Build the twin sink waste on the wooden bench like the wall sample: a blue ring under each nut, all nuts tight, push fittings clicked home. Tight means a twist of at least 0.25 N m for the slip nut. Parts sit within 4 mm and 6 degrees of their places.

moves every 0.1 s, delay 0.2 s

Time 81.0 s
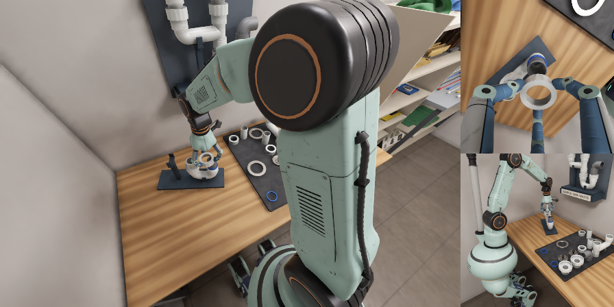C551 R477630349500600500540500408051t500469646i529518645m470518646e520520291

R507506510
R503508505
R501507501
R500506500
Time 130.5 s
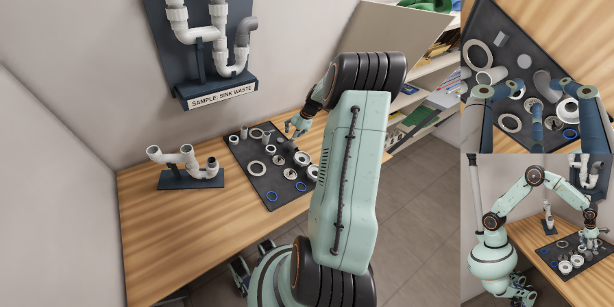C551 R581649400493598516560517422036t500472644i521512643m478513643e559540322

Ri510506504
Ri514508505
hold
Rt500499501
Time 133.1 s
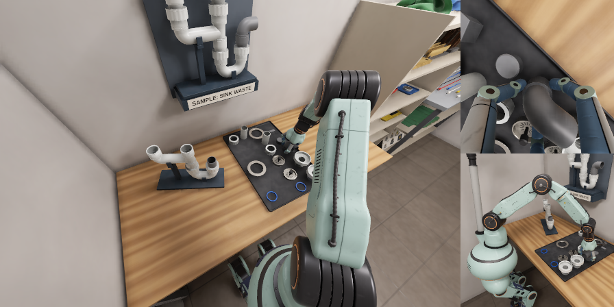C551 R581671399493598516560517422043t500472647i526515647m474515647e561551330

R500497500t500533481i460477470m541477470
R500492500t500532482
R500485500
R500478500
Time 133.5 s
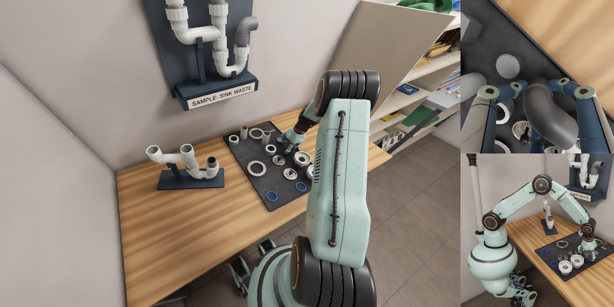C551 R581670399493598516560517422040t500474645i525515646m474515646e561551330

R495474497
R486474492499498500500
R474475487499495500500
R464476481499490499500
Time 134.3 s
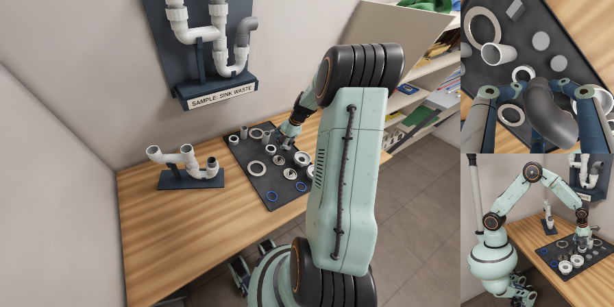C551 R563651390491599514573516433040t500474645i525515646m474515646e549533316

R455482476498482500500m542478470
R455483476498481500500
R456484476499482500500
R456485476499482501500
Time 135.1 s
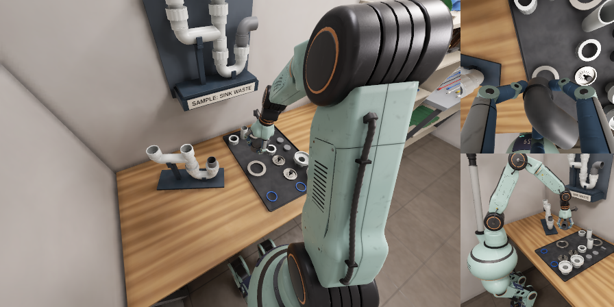C551 R524636369487599506597514481040t500474645i525515646m475516646e535520297

R454489475499482502500
R455490476500482502500
R455491476500484502500
R456493477500488502500
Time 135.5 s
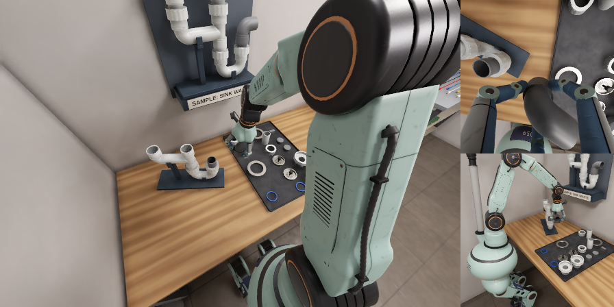C551 R504631358485599502599515508040t500474645i525515646m475516646e531517290

R464496480500493501500
R475498486
R486499493499499501500
R495499498
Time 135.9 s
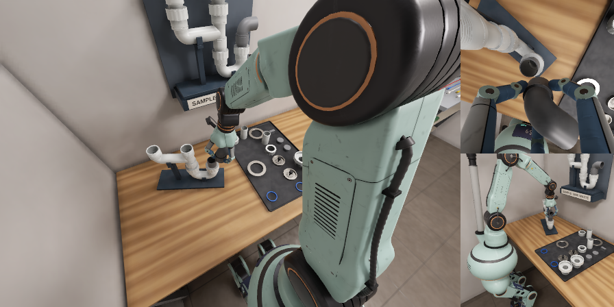C551 R487629349484599500596516523040t500474645i525515646m475516646e528516287

hold
Rt500530483i459478470m542478469
hold
hold
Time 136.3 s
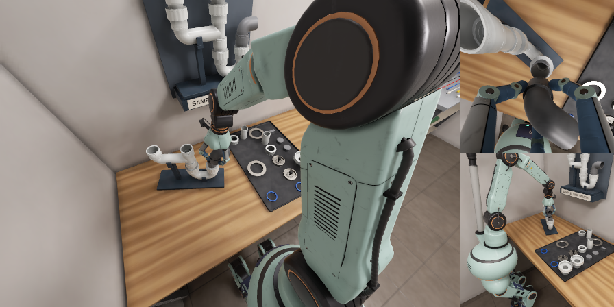C551 R484629348483598499596517524040t500474645i525515646m475516646e527516287

R495501505500501499500
R489502510499503498500
R486506512499504496500
R488509512499504496500
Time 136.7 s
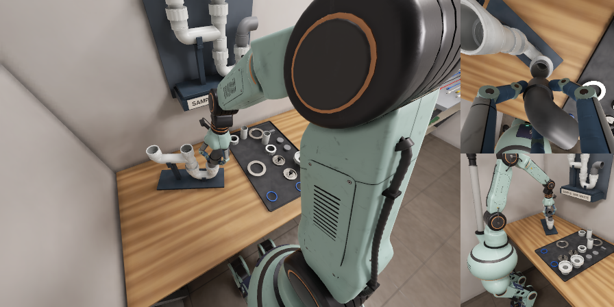C551 R483629349484599499596516522040t500475645i525515646m475516646e526518289

R493510507499503497500
R497510502
R499510500
R500510500
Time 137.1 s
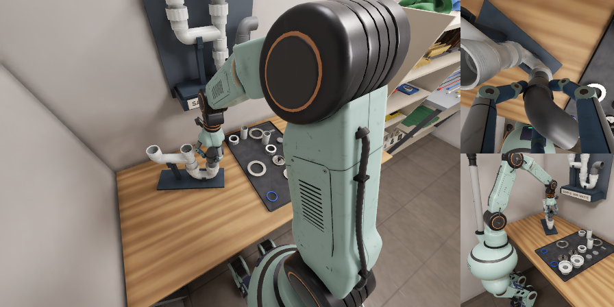C551 R479633353488599498598512517040t500475645i525515646m475516646e522521294

R500512500
R500515500
R500514500
R500512500
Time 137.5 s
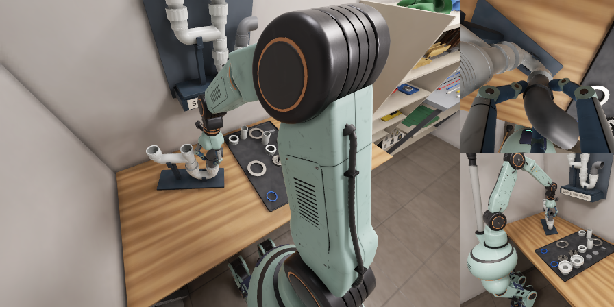C551 R479638353488599498598512517040t500475645i525515646m475516646e520523296

R500510500
R500514500t500530484i460478471m542479469
R500516500t500531482i461476471m540476471
R500518500
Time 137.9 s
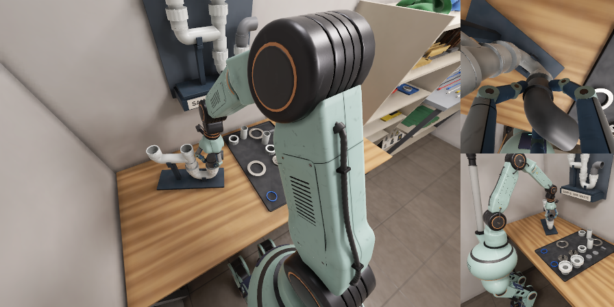C551 R479641354488599499598512517040t500475645i524515645m474515645e519524298

R500518500
Ri461478473m540478473
R499517500
hold
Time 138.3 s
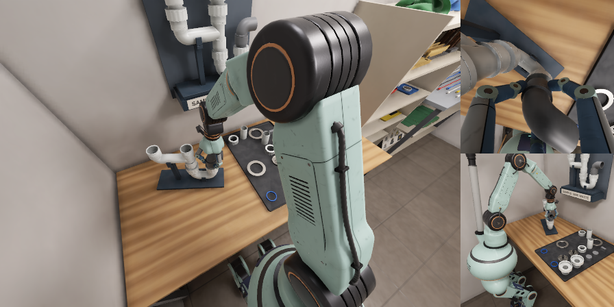C551 R479641354488599499598512518040t500473645i524513644m474513644e519524298

R499516500
R499512500
R499507500
R498502500
R499498500
R499498500
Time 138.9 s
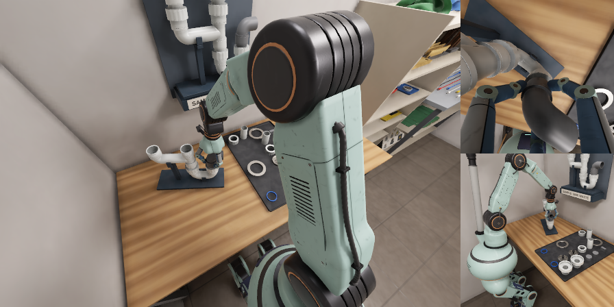C551 R479641354489599498598511518040t500473645i524513644m474514645e520523297

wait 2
Rt500518493i478487489m523487489
Rt500500499i499500500m501500500
Rt500498500i501501500m499501500
Rt500496500i503501500m497502500
hold
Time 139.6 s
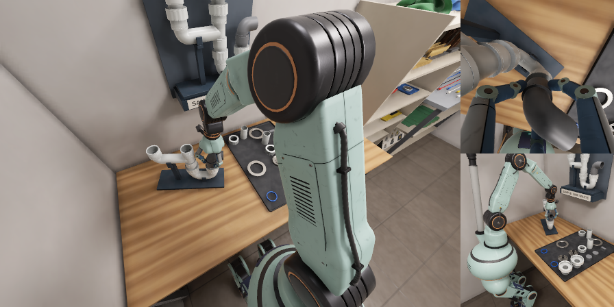C551 R479641353489599498598511517043t500471645i526515645m473515646e520523297

Ri501500500
hold
hold
R500496500t500498500i502501500
R500488500t500497501i502502501m499501501
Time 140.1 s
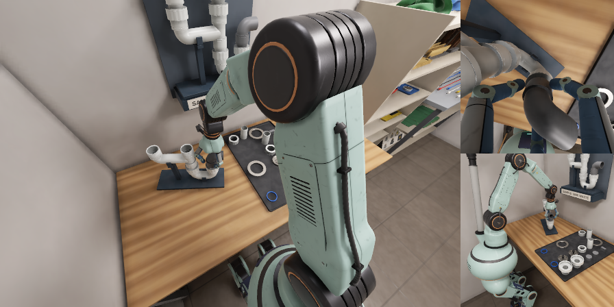C551 R479640353488599498598512517049t500468645i528515645m471516646e520523297

R500478500t500497501i503502501
R500468500
R500460500m499501500
R500456500
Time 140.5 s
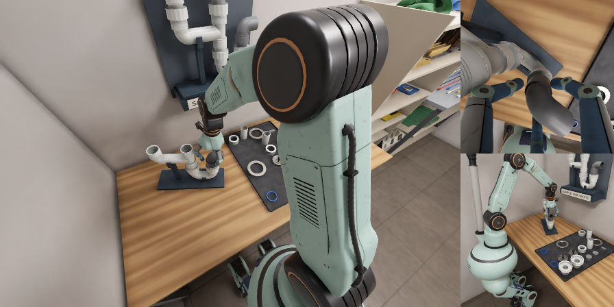C551 R479633353488599498598512517053t500466646i530517646m470517646e522520293

R500454500t500499500
R500452501
R505457505500499500500
R514470512500497500500
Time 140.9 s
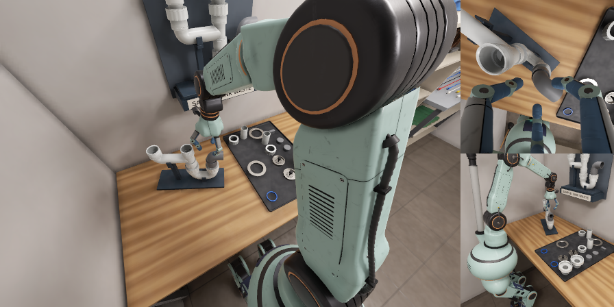C551 R479614353488599498598512517055t500465646i531517646m469518646e527516286

R524489521500493499500
R533506529501488499500
R537519532502484499500
R538525532502481498500
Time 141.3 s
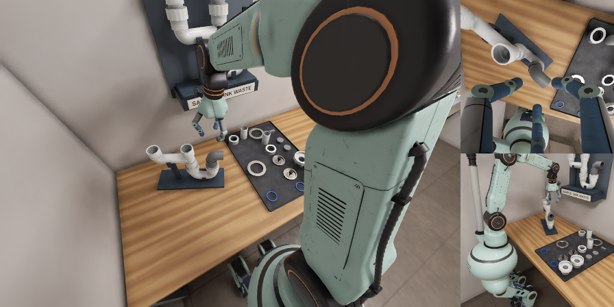C551 R487604360489599498596511525055t500464646i531517646m469518646e529516288

R536529530502481498500
R535531530503481498500
R535532530503481498500
R535532530502480498500
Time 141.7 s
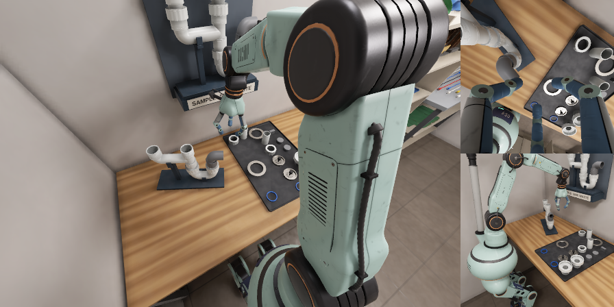C551 R503615373491600498586508550055t500464646i531517646m469518646e530522299

R534532529502480498500
R534532529502481498500
R535532529502481498500
R535531530502481498500
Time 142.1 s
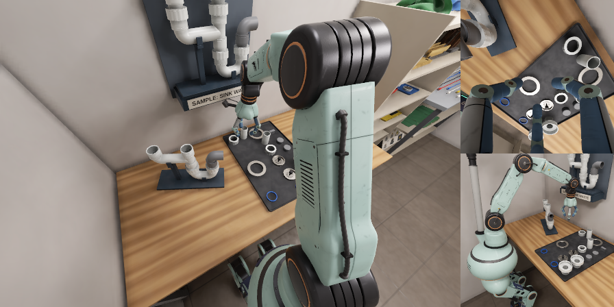C551 R519629386495600499567505574055t500464646i531517646m469518646e532530312

R536530531502480498500
R536528530502481498500
R537525530501483498500
R537521531501486498500
